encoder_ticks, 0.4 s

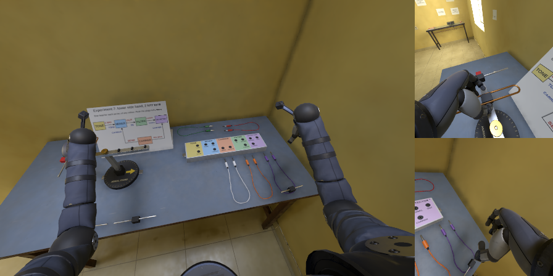R joints 22 35 4 100 2 -104 54, 517 -501 259, 1 0 -100, 42 -91 0, 25, tips 16 19 107, 16 74 107, 6 44 74, -10 41 66, -22 39 59. L joints 35 12 1 78 -26 -83 90, 669 421 227, 48 1 -88, -1 -100 -2, 22, tips 15 -21 124, 15 -73 125, 7 -43 74, -10 -41 65, -21 -39 59. Torso joints 880. Base. Head -12 45. Camera 129 -17 754, 69 -15 -71, -21 -98 0
2298,2450,2094,3191,2073,864,2661,25,16,19,107,16,74,107,6,44,74,-10,41,66,-22,39,59,2442,2185,2055,2936,1754,1101,3073,22,15,-21,124,15,-73,125,7,-43,74,-10,-41,65,-21,-39,59,880,0,0,2048,1912,2565

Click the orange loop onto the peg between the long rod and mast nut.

2298,2450,2094,3192,2074,864,2661,25,16,19,106,17,75,107,7,44,74,-10,41,66,-21,39,59,2538,2182,2044,2846,1747,997,3010,14,15,-27,124,15,-66,125,7,-43,74,-10,-40,66,-22,-40,58,880,0,0,2048,1912,2565
